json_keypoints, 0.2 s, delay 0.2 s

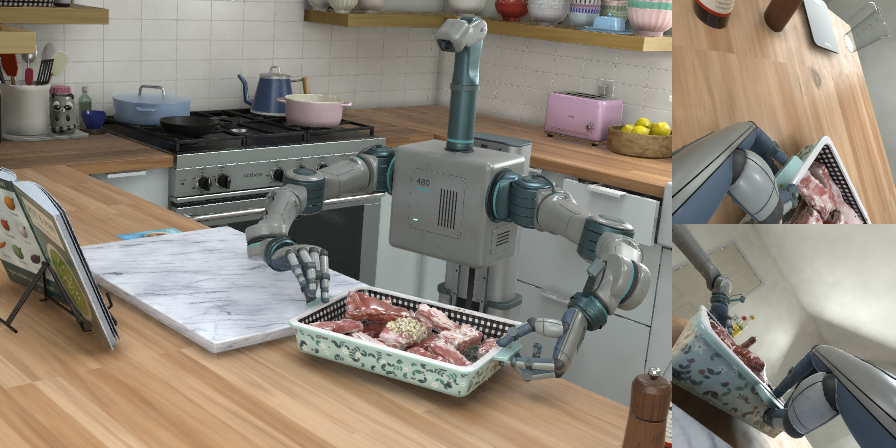R 742 166 78, 42 66 -62, 16 62 77, 4, tips 18 25 125, 22 52 120, 7 37 104, -12 74 120, -28 76 108. L 703 503 65, 55 -81 -20, -46 -49 74, 11, tips 14 -27 119, 21 -60 122, 4 -46 114, -10 -36 104, -16 -29 65. Camera 2005 1164 627, -77 -59 -25, -62 78 6
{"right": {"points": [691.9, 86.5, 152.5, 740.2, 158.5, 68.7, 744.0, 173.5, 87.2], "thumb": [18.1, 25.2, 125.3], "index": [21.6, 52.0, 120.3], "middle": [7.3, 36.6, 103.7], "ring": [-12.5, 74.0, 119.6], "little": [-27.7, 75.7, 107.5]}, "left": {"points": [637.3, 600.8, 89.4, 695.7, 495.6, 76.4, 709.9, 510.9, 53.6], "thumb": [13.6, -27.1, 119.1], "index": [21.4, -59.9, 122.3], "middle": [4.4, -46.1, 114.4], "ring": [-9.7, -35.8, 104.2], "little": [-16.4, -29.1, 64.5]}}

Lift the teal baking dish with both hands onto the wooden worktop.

{"right": {"points": [688.0, 86.4, 144.5, 736.5, 158.2, 60.9, 739.7, 170.9, 76.0], "thumb": [17.7, 50.2, 117.9], "index": [21.1, 47.5, 119.4], "middle": [7.3, 36.4, 103.6], "ring": [-12.4, 73.8, 119.6], "little": [-27.6, 75.8, 107.8]}, "left": {"points": [633.2, 600.1, 81.2, 694.2, 497.8, 63.3, 703.4, 507.8, 48.7], "thumb": [11.2, -37.2, 116.5], "index": [20.9, -48.5, 119.4], "middle": [5.9, -37.2, 107.4], "ring": [-8.7, -29.9, 98.2], "little": [-16.3, -29.2, 65.0]}}
